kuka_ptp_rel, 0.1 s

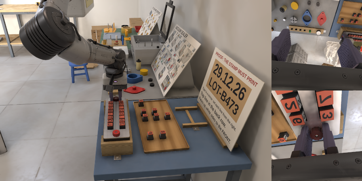R joints 11 75 -66 133 38 -66 152, 215 -338 81, 0 0 -100, -100 -5 0, 24. L joints 97 8 -82 97 98 -98 90, 444 -63 458, 0 0 -100, 0 -100 0, 94. Torso joints 391. Base. Camera 274 -1141 546, 3 88 -48, 100 -3 0

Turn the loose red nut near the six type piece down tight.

R: GRIP(38.6)
